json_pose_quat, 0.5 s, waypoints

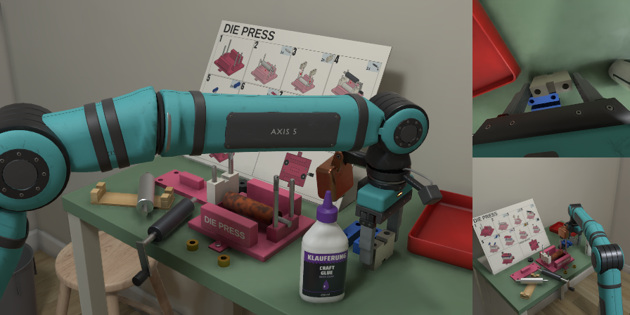R 600 -619 31, 0 0 -100, -97 26 0, 82. Camera -274 -767 578, 82 40 -41, 43 -90 -1
{"arm": {"position": [0.600, -0.619, 0.031], "rotation": [0.001, -0.608, 0.794, 0.001], "gripper": 0.082}}

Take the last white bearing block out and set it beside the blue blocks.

{"arm": {"position": [0.604, -0.590, 0.120], "rotation": [0.001, -0.609, 0.794, 0.001]}}
